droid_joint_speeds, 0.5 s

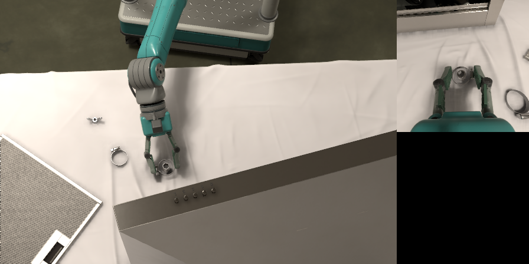R joints 6 28 73 29 -51 146, 1120 5 32, 78 30 -55, 35 -94 -1, 48. Camera 1630 107 1597, -36 -2 -93, -13 99 3

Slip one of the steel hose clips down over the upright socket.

[0.00, -0.01, -0.04, 0.02, 0.04, -0.03, 0.27]
